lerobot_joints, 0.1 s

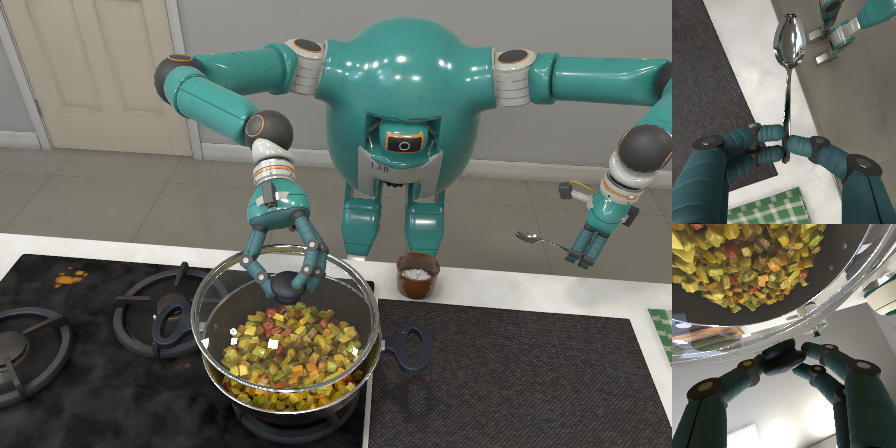R joints 117 67 -77 91 -121 46 160, 748 -152 221, 85 24 -47, -12 95 27, 28, tips 0 -23 144, 12 27 146, -12 16 146. L joints 113 89 -80 99 -67 88 -168, 493 317 88, -6 -14 -99, -91 41 0, 2, tips 0 12 130, 12 -7 131, -12 -8 131. Torso joints 398. Camera 1271 -35 756, -77 -8 -63, -11 99 1
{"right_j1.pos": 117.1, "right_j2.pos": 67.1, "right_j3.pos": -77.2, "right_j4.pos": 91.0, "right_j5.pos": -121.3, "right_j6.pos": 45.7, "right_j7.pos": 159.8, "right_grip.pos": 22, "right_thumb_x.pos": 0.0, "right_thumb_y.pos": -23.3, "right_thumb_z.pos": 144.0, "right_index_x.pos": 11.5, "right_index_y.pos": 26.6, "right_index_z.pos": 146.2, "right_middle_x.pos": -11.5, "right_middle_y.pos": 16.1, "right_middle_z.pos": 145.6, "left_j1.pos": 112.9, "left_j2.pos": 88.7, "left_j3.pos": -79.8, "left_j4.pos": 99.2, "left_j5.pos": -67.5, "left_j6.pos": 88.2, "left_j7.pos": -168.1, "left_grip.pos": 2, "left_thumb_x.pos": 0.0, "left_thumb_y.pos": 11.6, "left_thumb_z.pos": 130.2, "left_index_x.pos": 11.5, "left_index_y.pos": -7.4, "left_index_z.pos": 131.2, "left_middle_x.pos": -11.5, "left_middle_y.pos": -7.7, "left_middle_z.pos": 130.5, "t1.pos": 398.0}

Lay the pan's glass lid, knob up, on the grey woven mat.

{"right_j1.pos": 117.1, "right_j2.pos": 67.1, "right_j3.pos": -77.1, "right_j4.pos": 91.3, "right_j5.pos": -121.5, "right_j6.pos": 45.9, "right_j7.pos": 160.1, "right_grip.pos": 10, "right_thumb_x.pos": 0.0, "right_thumb_y.pos": 6.3, "right_thumb_z.pos": 129.4, "right_index_x.pos": 11.5, "right_index_y.pos": 0.0, "right_index_z.pos": 136.3, "right_middle_x.pos": -11.5, "right_middle_y.pos": -7.8, "right_middle_z.pos": 134.0, "left_j1.pos": 112.8, "left_j2.pos": 88.8, "left_j3.pos": -79.8, "left_j4.pos": 99.3, "left_j5.pos": -67.5, "left_j6.pos": 88.1, "left_j7.pos": -168.1, "left_grip.pos": 0, "left_thumb_x.pos": 0.0, "left_thumb_y.pos": 6.6, "left_thumb_z.pos": 127.2, "left_index_x.pos": 11.5, "left_index_y.pos": -3.6, "left_index_z.pos": 129.4, "left_middle_x.pos": -11.5, "left_middle_y.pos": -3.8, "left_middle_z.pos": 128.5, "t1.pos": 398.1}
